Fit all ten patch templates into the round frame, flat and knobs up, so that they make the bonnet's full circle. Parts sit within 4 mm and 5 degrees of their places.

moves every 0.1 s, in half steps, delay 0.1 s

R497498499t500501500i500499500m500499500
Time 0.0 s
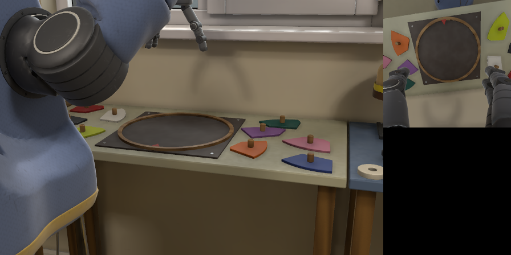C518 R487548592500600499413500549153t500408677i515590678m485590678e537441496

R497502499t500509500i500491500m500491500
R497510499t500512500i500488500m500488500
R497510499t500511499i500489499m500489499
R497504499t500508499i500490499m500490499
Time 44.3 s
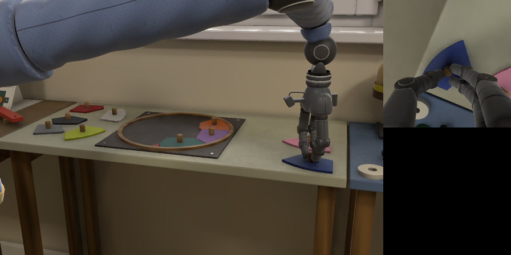C518 R576611519500600500490500600010t500482677i515516679m485514678e532499422

Ri500499499m500494500
Rt500502499i500497499m500499499
Rt500505499i500496499m500500499
R497496499
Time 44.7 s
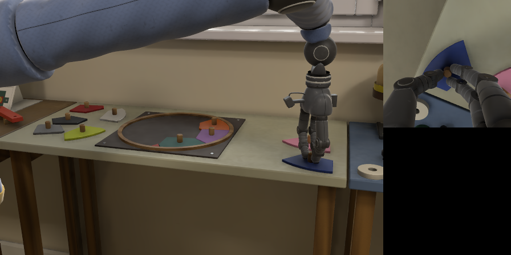C518 R576611519500600500490500600008t500482677i515515678m485509678e532499422

R497492499t500504499
R497474499i500496499
R496454500
R492438507500494500500i500495498
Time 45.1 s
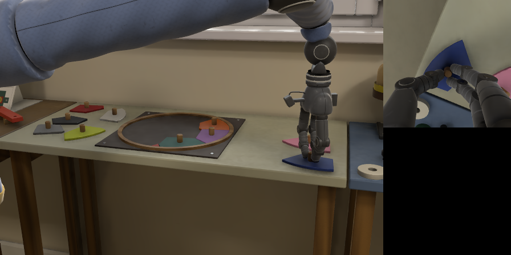C518 R576608519500600500490500600007t500484677i515516679m485509677e532498422

R483436519500484500500
R465448540497462499500e494468538
R447468565497440499500e495468556
R435484580499426498500e495472565
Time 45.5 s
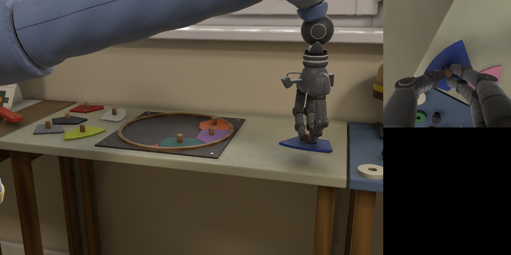C518 R571597525500600500471500596006t500484677i515515679m485509677e530491428

R431494585500420500500e495478567
R428496584500418500500e493480573
R430496583500418500500e491482574
R430496583500418500500m500499500e490482575
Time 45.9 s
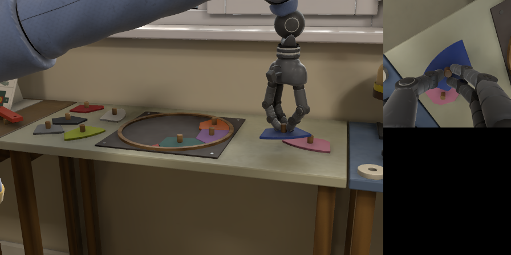C518 R557596542501600500423501564006t500484677i515515679m485509677e528485442

R429498586500418500500e487484579
R429496586500418500500e484484581
R431496585500418500500e481484580
R429496586501418502500e477482582
